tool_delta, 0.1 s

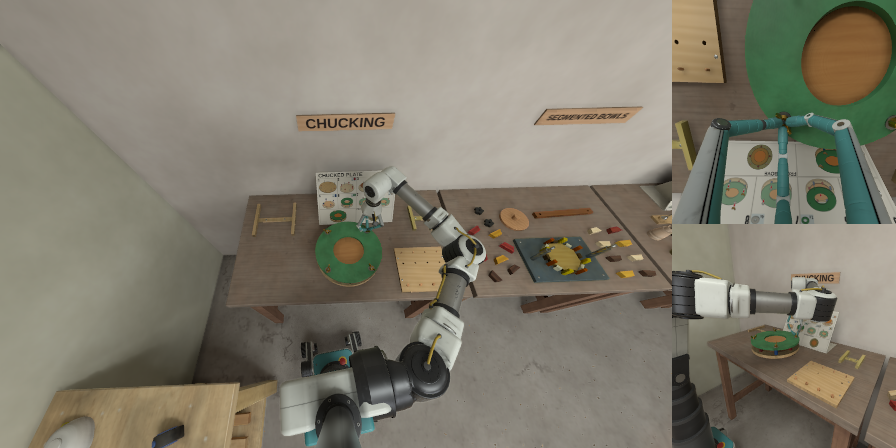R 141 896 531, 0 100 0, -90 0 44, 5, tips 0 -9 195, 9 5 196, -7 2 195. Base. Head -10 58. Camera 1008, 0 85 53, 100 0 0

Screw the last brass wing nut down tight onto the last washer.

R503499500500500492544t500476506i518511504m480514505 B500500500 E500500
